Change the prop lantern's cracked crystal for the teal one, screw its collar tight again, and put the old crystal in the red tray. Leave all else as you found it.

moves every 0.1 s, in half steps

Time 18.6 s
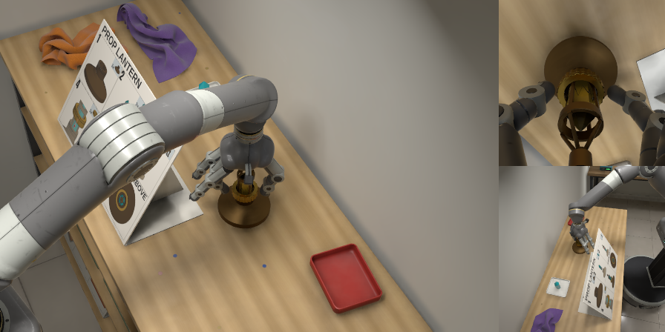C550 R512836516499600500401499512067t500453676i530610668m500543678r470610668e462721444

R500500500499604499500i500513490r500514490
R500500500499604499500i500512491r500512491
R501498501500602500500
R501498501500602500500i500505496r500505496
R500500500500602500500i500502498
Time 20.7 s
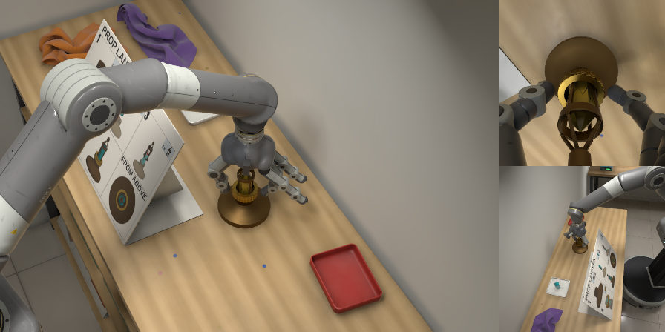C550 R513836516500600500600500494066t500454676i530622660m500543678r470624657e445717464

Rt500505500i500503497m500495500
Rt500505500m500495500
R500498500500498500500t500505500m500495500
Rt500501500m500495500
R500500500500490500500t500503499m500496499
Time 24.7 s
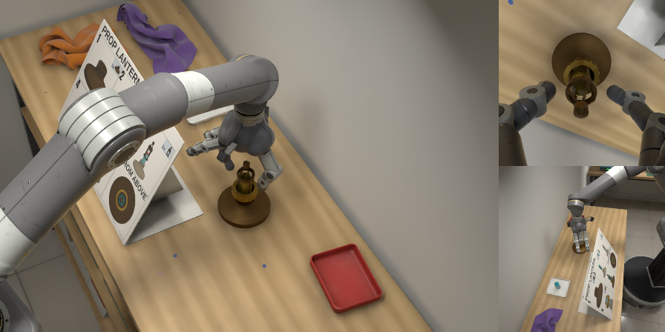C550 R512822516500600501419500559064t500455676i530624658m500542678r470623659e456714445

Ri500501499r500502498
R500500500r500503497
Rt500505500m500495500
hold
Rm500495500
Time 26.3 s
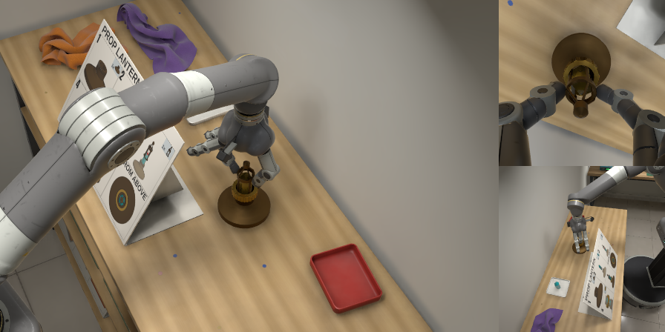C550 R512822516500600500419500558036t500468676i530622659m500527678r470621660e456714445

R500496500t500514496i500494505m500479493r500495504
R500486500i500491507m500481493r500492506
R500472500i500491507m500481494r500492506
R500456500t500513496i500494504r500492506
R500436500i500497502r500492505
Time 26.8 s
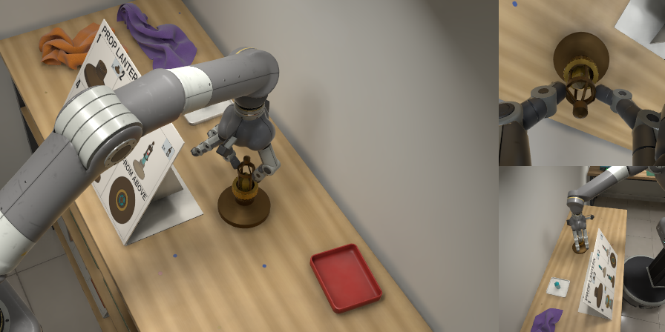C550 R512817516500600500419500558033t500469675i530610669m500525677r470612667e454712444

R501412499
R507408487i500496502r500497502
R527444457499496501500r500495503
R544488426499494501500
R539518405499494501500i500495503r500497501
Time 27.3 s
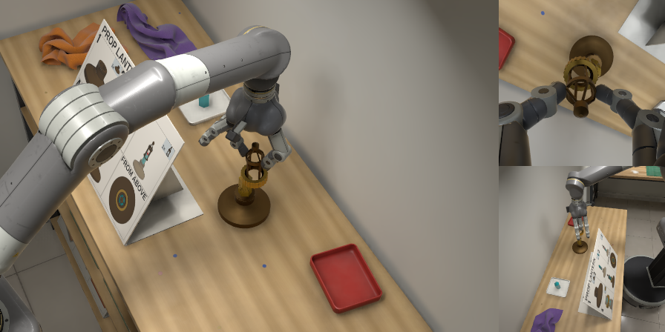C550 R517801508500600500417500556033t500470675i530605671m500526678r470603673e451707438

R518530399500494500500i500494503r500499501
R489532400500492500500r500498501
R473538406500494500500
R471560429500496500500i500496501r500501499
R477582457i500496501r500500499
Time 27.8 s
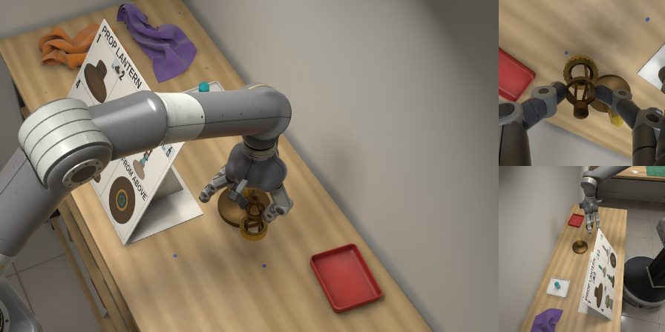C550 R516810484500600501414500552033t500470675i530599675m500525678r470600675e447700425

R488598483i500496501r500499500
R496594496r500497501
R499572499500498500500r500495502
R500548500
R500532500
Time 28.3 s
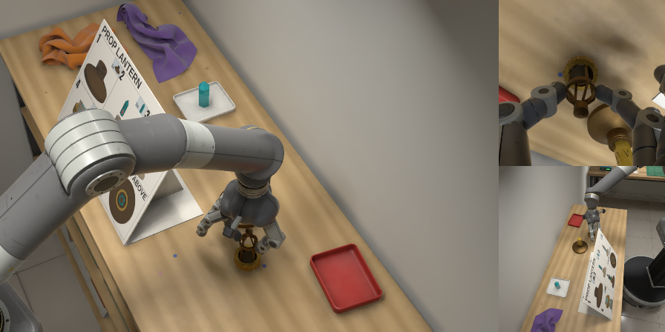C550 R514834480500600500414500550033t500470675i530594676m500526678r470596675e455706427

R500518500
R499508499
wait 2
Rt500512497m500482494r500499501
Rt500505499m500492498
Rt500499500m500501500r500500499
Rt500498500m500502500r500500499
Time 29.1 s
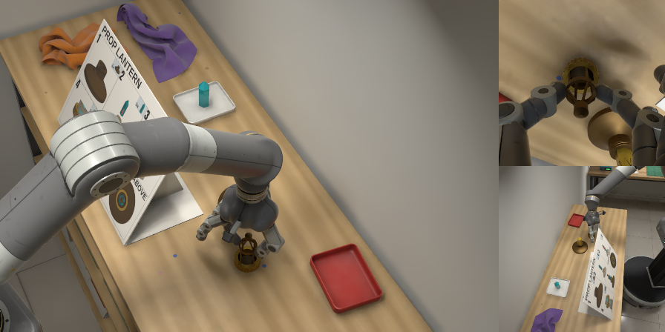C550 R514837480500600500414500550034t500469675i530594676m500526678r470595676e456707427

R500490500t500497500m500503500
R500478500t500496500m500503500r500501500
R500452500t500493500i500511495m500508500r500510495
R499428504t500495500i500520489r500515492
R499418524m500506500r500520488
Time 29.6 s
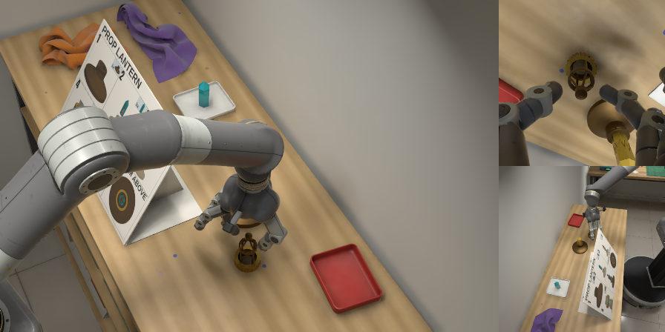C550 R514827480500600501414500550048t500463675i530603672m500534678r470603672e451703426

R497426550i500515490r500515490
R496452581t500499500i500511492r500512492
R495478602i500509493r500508494
R495494611500498500500i500507495r500507495
R495496605i500505496
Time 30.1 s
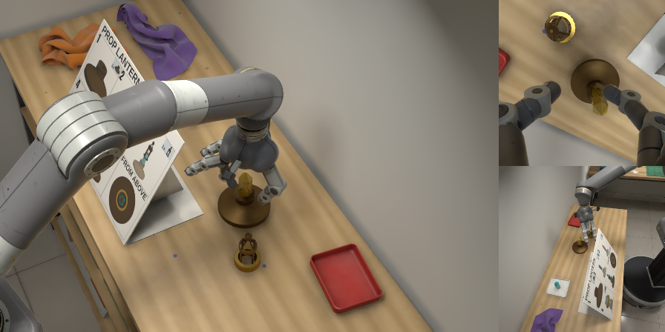C550 R513815502500600500413500550052t500461675i530622659m500537678r470622659e452706436

R496494584500498500500
R496496560
R498498531i500502498
hold
hold
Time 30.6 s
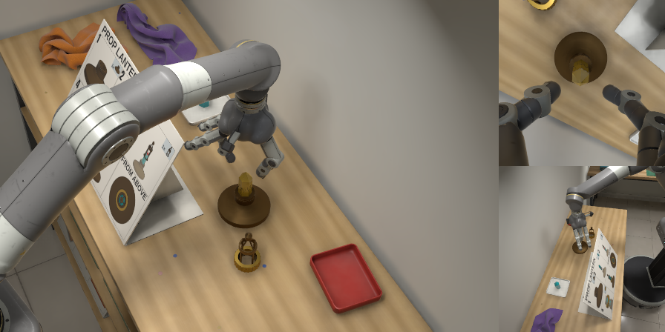C550 R512814516500600500413500549052t500461675i530623659m500537678r470624657e454711444

hold
R500518500t500503500i500502498m500496500
R500538500500502500500t500504500m500495500
R501554499
R501558499t500502500i500502498m500497499
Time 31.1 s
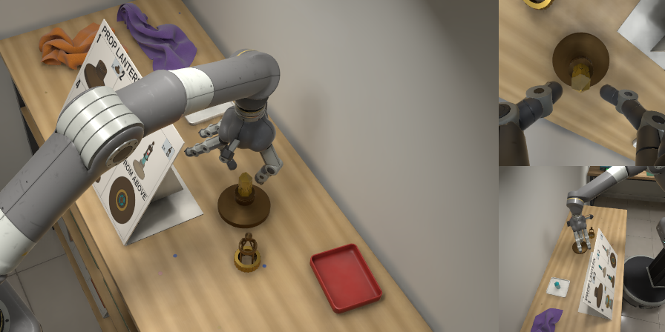C550 R512821516500600500413500550045t500464675i530622659m500533678r470624657e455714445

R499548499t500506499i500500499m500491498r500498502
R500528500t500501500i500503497m500497500r500500499
R500512500t500505499i500501499m500492498r500498502
Rt500499501i500505496m500504501r500502498
Rr500504496
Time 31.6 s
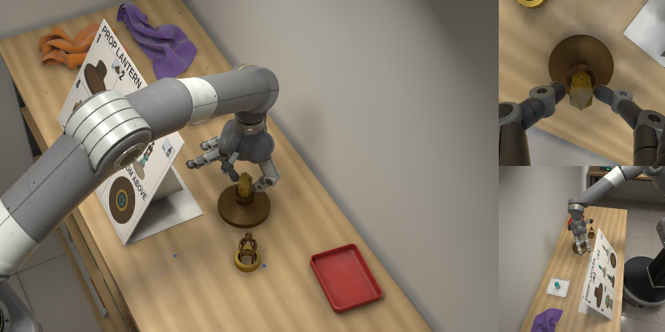C550 R512829516500600500413500550035t500468675i530619662m500526676r470621660e457716446

Rr500504497
Rt500503501i500504497m500497501
R500500500t500505500r500502498
R500502500t500505500
R500502500500498500500t500506500m500495500
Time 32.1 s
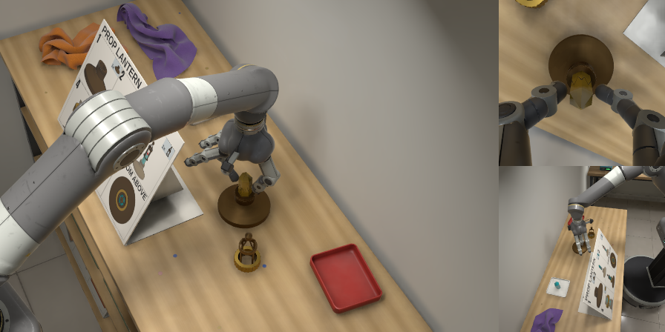C550 R512829516500600500413500550033t500470676i530624657m500527678r470625657e457716446

Rt500506500m500494500
Rt500506500
Rt500506500m500494500
Rt500501499m500498499
Rt500504498i500498502m500493497r500498502
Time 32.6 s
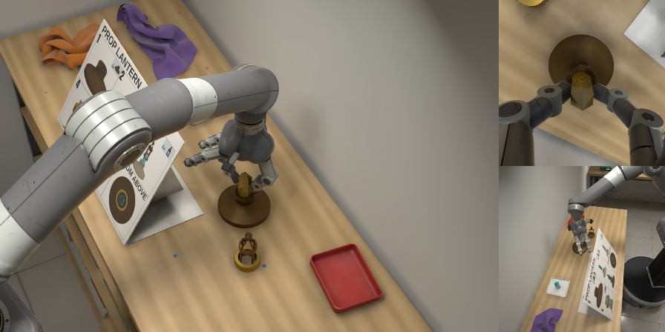C550 R512829516500600500413500549023t500475676i530625657m500522679r470625657e458716446

Rt500507497i500493506m500487495r500493506
R500498500t500510496m500485494
R500488500i500492506r500492506
R501474499i500492506r500492506
R507456493t500509497i500492506r500492506
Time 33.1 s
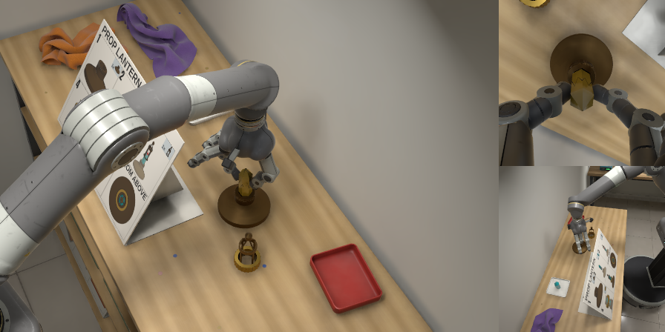C550 R512825516500600500413500549021t500476675i530614665m500520678r470614665e457715446

R518448481i500492505r500492505
R545464457500498500500i500492505r500492505e510494471
R573488431500496500500i500492505r500492505e527508462
R586504416500496500500i500492505r500492505
R585506418500496500500i500492505r500492504
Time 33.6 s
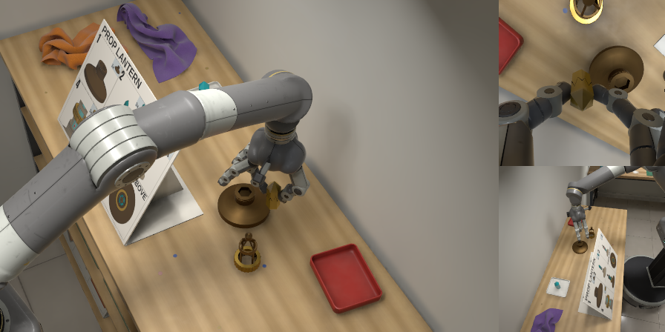C550 R529819500500600500412500547021t500476675i530602673m500520678r470602673e460715438

R583506419500496500500
R585508418500496500500
R586508416500496500500i500499500r500496502
R584506419499496499500
R584508422499496499500
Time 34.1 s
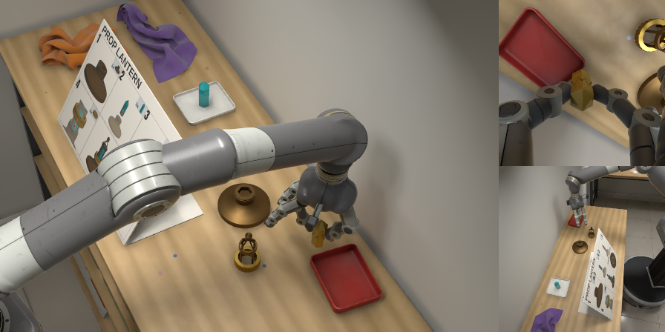C550 R552821478500600500410500543021t500476675i530598675m500520678r470595676e470724430

R578514425500496500500i500498500
R555532447
R527542474500498497500i500497501
R508528494
hold
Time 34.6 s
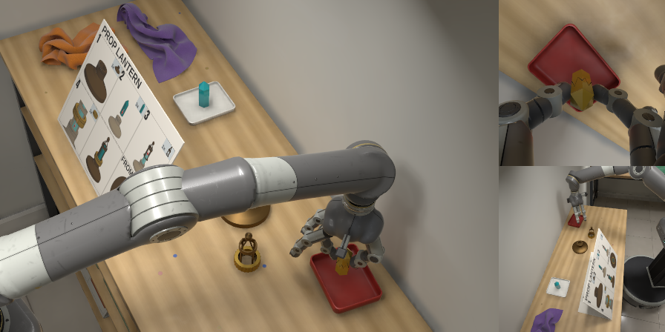C550 R563828468500600500409500541021t500476675i530595676m500520678r470594677e477734427

R500500500
hold
R499502501
R499516501
R500530500
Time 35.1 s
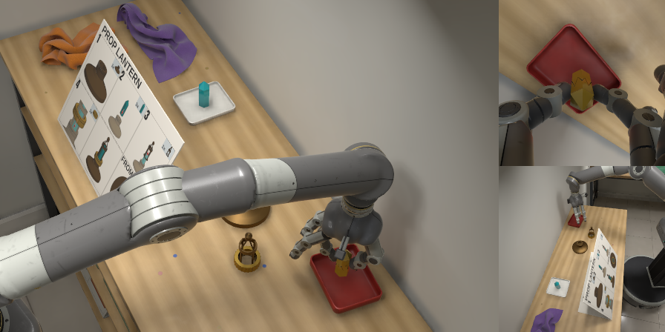C550 R563831468500600500409500541021t500476675i530594676m500520678r470594677e477734427

R500542500
R500542500
R499532499
R500520500
hold
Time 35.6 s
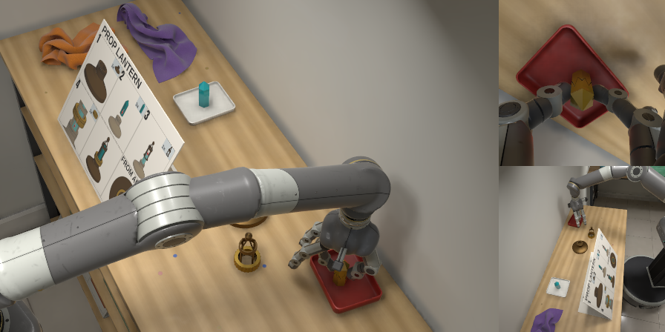C550 R563840468500600500409500541021t500476675i530594676m500520678r470594677e479738427

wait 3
Rt500504499m500493498
Rt500499500m500499500
Rt500498500m500501500
Rt500497500m500503500
R500492500t500497500m500504500
R500478500t500492500i500509496m500509500r500509496
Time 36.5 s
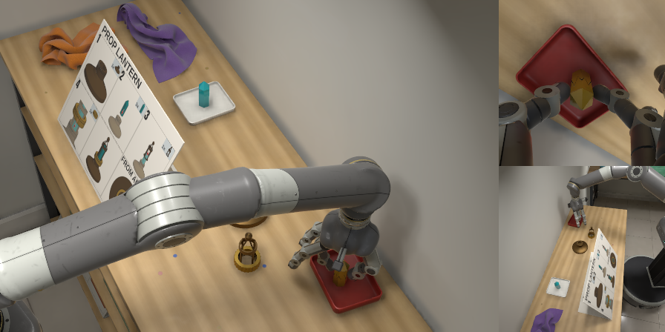C550 R563839468500600500409500541027t500473676i530594676m500523678r470594677e479738427

R499450499t500491500i500519490m500510500r500517491
R496430504t500493500i500520489r500517490
R483430527503498500500i500516489r500514491
R467444556503496500500i500511491r500512491
R453470579504494498500i500505496r500511491
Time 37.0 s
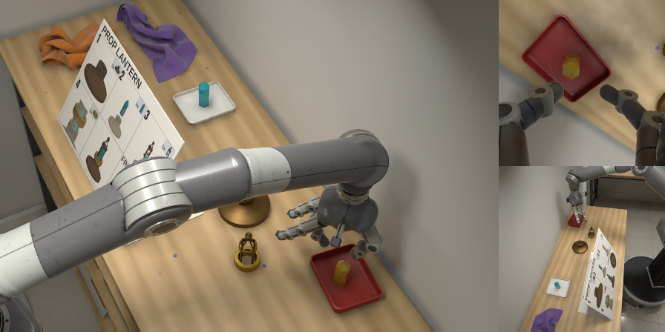C550 R559823474501600502408500540045t500465676i530616665m500533678r470617664e474729428

R447492592504492498500i500506495r500506495
R442502594506490500500
R444502595507490498500i500505496r500505496e485486522
R442500594507492498500i500505496r500504496e485490522
R444502593507492498500i500505496
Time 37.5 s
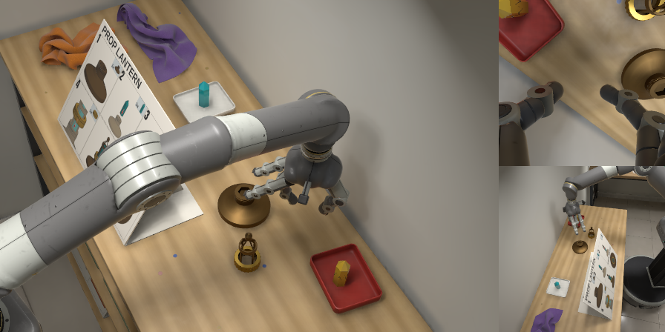C550 R544822500502600507405500532045t500465676i530622660m500533678r470622659e469724435

R444502595507492498500i500503497r500503497
R444500595507492498500r500505496
R445500594507492498500r500503497
R445502591507490498500r500503497
R444502593507490498500r500501499
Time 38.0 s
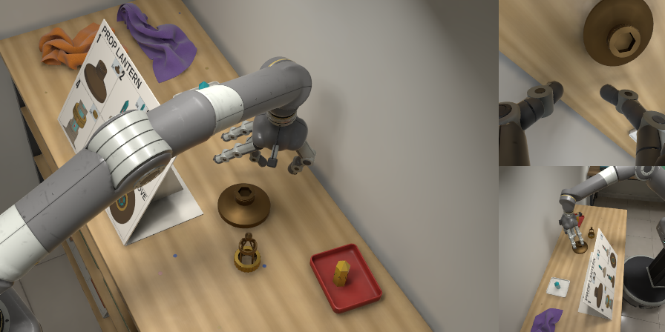C550 R528823526503599513403500524045t500465676i530625657m500533678r470624657e465724446

R444500595508492497500
R444500595507492498500
R444502593507492498500
R445502594507490498500
R445500594508490500500
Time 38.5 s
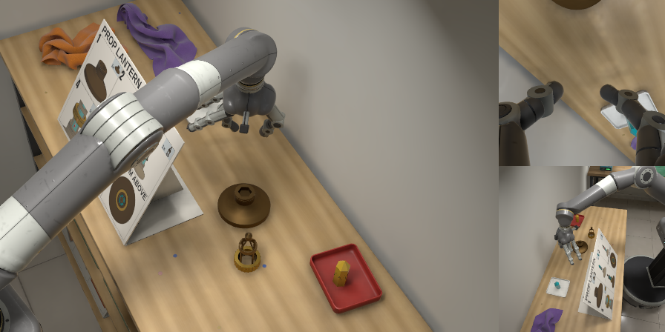C550 R512823553503598519401500516045t500465676i530625657m500533678r470625657e460728458

R444502595508492500500
R444502593507492498500
R444500593507492498500
R444500595510492498500
R445502594510492498500
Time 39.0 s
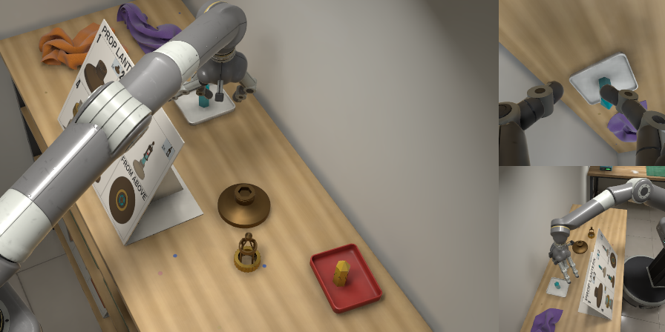C550 R497824579502597526400500508045t500465676i530625657m500533678r470625657e454737473

R448502588507492498500
R459502571506492500500
R469500551506494500500
R487500526
R496500507
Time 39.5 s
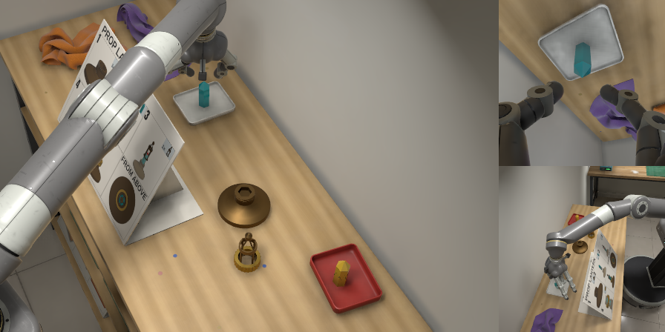C550 R487824596501595530400500502045t500465676i530625657m500533678r470625657e447748485

hold
hold
hold
hold
R500518497t500502500i500499501m500497500r500499501
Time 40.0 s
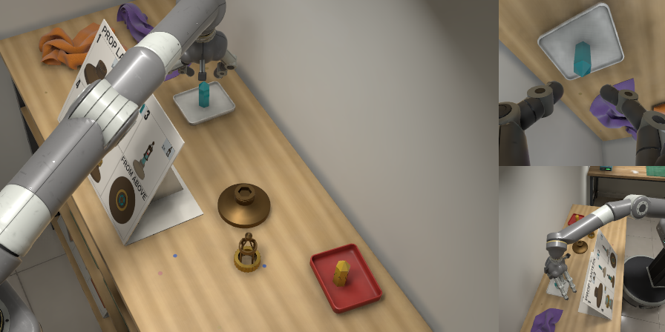C550 R487824596501595531400500502045t500465676i530625657m500533678r470625657e447748484

R500538497t500505499i500496504m500492498r500495504
R499556499t500502500i500499500m500497500r500499501
R500562500i500501499m500501500r500501499
R500552500t500499501
R500530500i500505496
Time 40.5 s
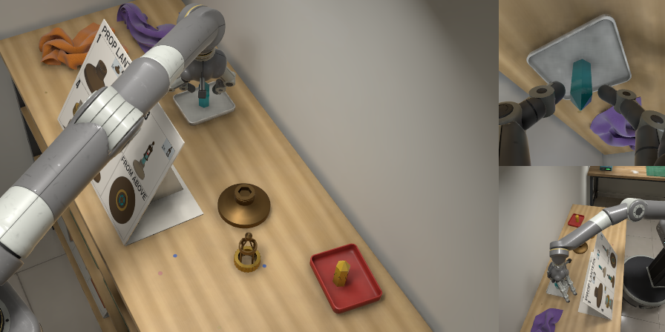C550 R486838596501595531400500502041t500467676i530622660m500531678r470624657e449752485

R500512500t500499500
R501504499i500503497
hold
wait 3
Rt500505500m500496500
R499500499
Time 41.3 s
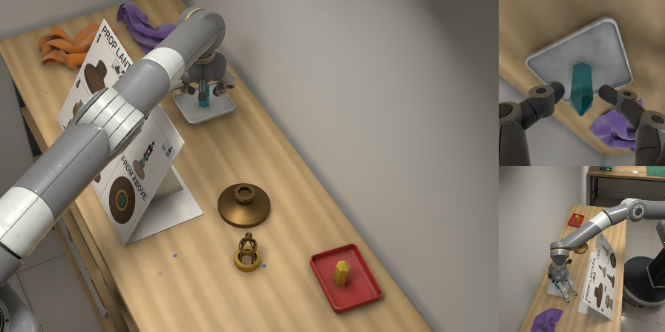C550 R486839596501595531400500502041t500467676i530625656m500531678r470625657e449753485

R499500499500498500500m500496500
R500500500t500505500m500496500
Rt500505500m500496500
Rt500505500m500496500
Rt500505500m500496500
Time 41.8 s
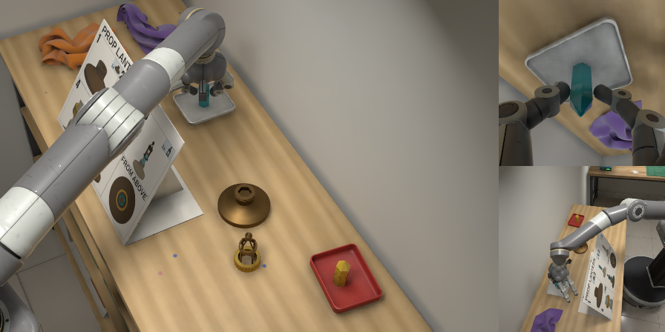C550 R486840595500595531400500501027t500474676i530625656m500525678r470625657e449753485

Rt500505500m500496500
Rt500505500m500496500
R500498500t500502499i500499501m500497499r500499501
R500486500t500504498i500495505m500491497r500495504
R501468499t500508497i500493506m500486495r500493506
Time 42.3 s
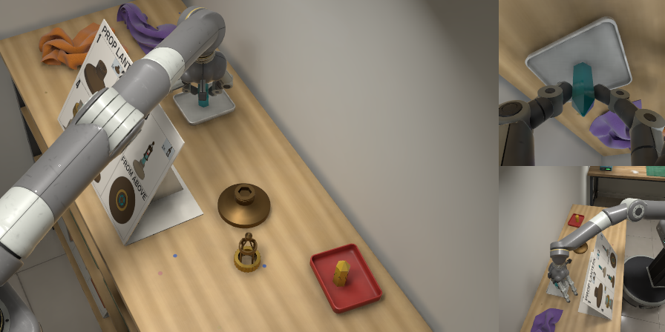C550 R486838596500595531400500501023t500477676i530624657m500523678r470623658e449753485

R504440487500502500500i500493506m500486495r500492506
R507426471500506500500t500509497i500492506m500486495r500492506
R516442444500510500500i500492506r500492506e519426447
R524472421500514500500i500492506r500492505
R531486406499518501500t500509497i500492505r500492505
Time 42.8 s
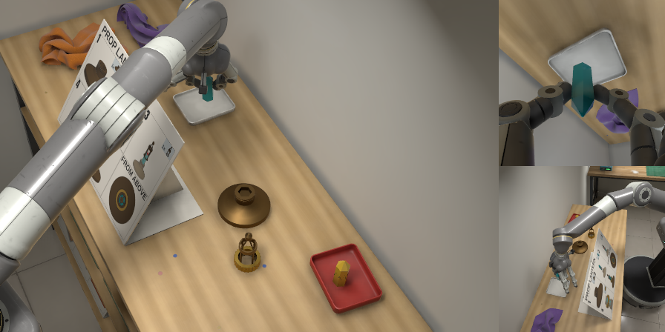C550 R490825584503595531400501509021t500477676i530612667m500521678r470611667e452736473

R532486396499518501500i500492505r500492505
R532486390499518501500i500492505r500492505
R534486387499520501500i500492504r500492505
R534486387499520501500i500494503r500492504
R536488388499520501500
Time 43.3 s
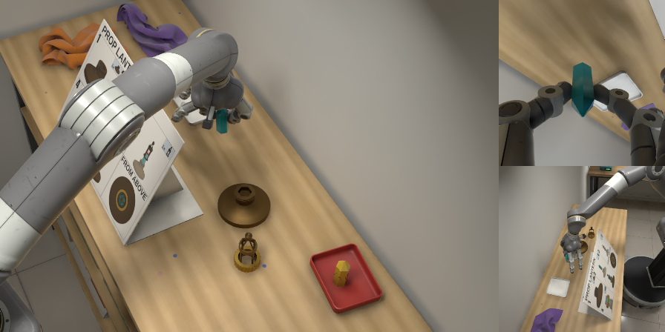C550 R499821554509595530404500528021t500477676i530600674m500522678r470599674e454716452

R536488388499520501500i500495502r500496502
R536488388499520501500
R534488390499520501500
R534492390497520500500
R527506410497516500500
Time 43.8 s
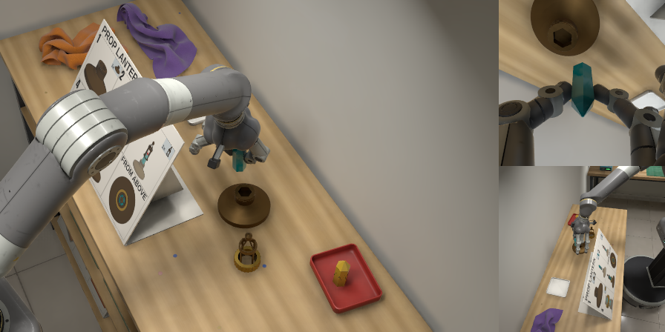C550 R509818523514595528411500546021t500477676i530595676m500522678r470596676e450704434

R515530446499510501500
R508536477
R504520493
hold
hold
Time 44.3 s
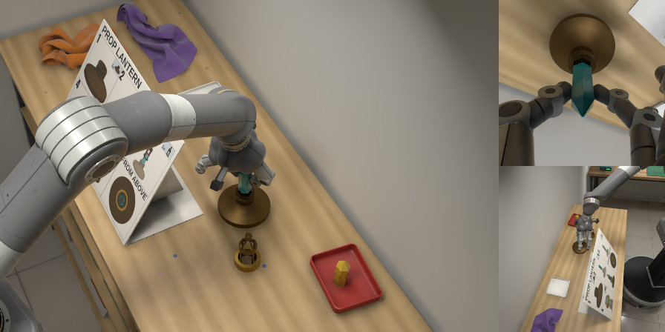C550 R512824515515595527413500550021t500477676i530595676m500522678r470595676e451704431

hold
R501508501
R500518500500498500500
R500520500
R500516500
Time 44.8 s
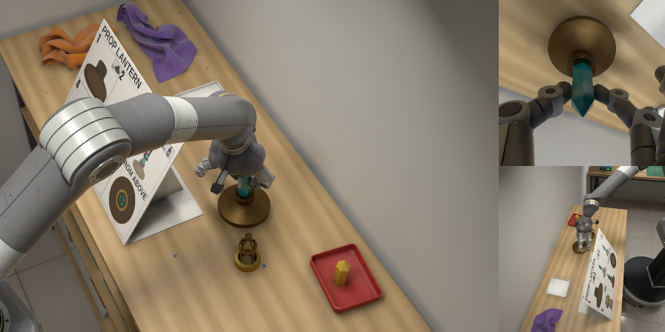C550 R512827516514595527413500549021t500477676i530595676m500522678r470596676e453706432

R500512500
R500512500
R500508500
hold
hold
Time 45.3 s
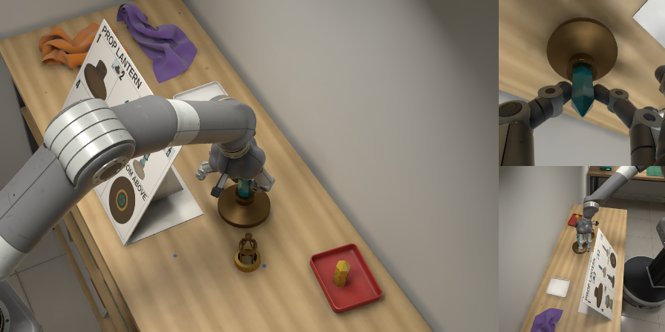C550 R512829516515595527413500549021t500477676i530595676m500521677r470596676e453707432

hold
Rt500507498m500489497r500499500
Rt500502499m500496499
Rt500499500m500501500r500501500
Rt500498500m500502500r500501500
R500494500t500497500m500503500
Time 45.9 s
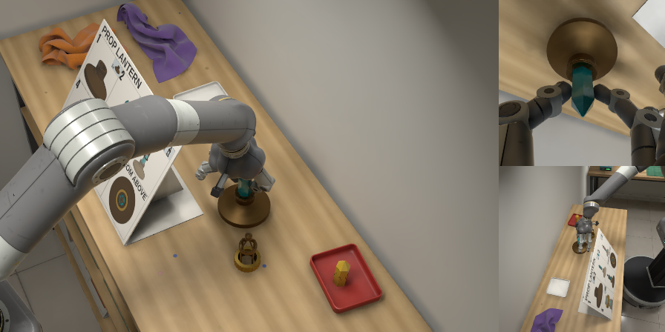C550 R512829516515595527413500549025t500476676i530595676m500524678r470596676e453707432

R500480500t500496500m500504500
R500456500t500487500i500514493m500512500r500514492
R500436494t500487500i500517491m500512500r500517490
R502436469494500503500i500517490r500516490
R504452440486500506500i500515489r500516489
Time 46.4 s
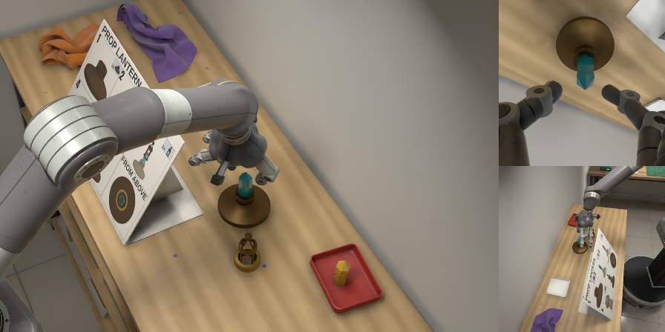C550 R512816511514596524413500549050t500463676i530612667m500536678r470612667e448702428

R506482418481502512500i500513490r500513490
R507508405478502515500i500510492
R509518399476502514500r500504496
R508518403478502512500r500505496
R504514422482502511500i500501499
